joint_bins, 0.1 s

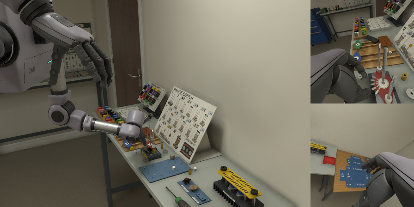R joints 33 99 135 -87 81 -135, 325 -310 599, 0 0 -100, 100 0 0, 96, tips 15 -12 123, 26 105 124, 5 106 125, -16 106 122, -40 102 103. L joints -10 3 88 -35 -91 148, 312 424 78, 32 25 -91, 71 -70 6, 13, tips 15 -27 124, 22 -66 126, 5 -43 74, -11 -40 66, -27 -38 59. Torso joints 768. Base. Camera 554 -887 752, -12 94 -33, 99 11 -4

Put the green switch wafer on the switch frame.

128 128 128 128 128 128 255 128 128 128 128 128 128 128 128 128 128 128 128 128 128 128 113 139 139 139 135 123 64 128 131 128 128 125 128 128 128 128 128 128 128 128 128 128 128 128 128 128
